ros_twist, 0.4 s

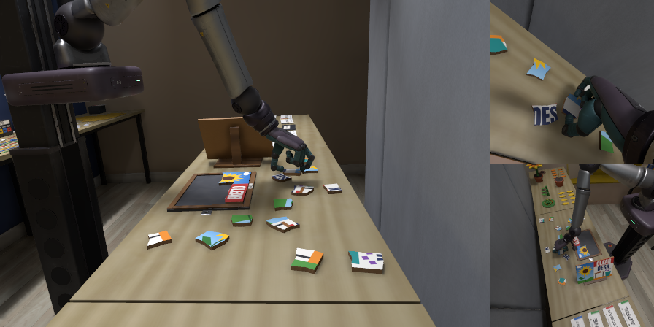R 589 20 31, 0 0 -100, 100 -2 0, 27, tips 16 18 107, 16 75 108, 6 44 65, -10 41 58, -21 40 52. Base. Camera 580 -870 319, -13 95 -27, 99 11 -7

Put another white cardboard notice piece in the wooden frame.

twist: {linear: {x: -0.193, y: -0.048, z: 0.002}, angular: {x: 0.01, y: 0.01, z: 1.71}}
gripper: {position: 0.012}
thumb: {thumb_x: 0.000, thumb_y: 0.000, thumb_z: 0.000}
index: {index_x: 0.000, index_y: 0.000, index_z: 0.000}
middle: {middle_x: 0.000, middle_y: 0.003, middle_z: -0.004}
ring: {ring_x: 0.000, ring_y: 0.000, ring_z: 0.000}
little: {little_x: 0.000, little_y: 0.000, little_z: 0.000}
cmd_vel: {linear: {x: 0.000, y: 0.000}, angular: {z: 0.000}}
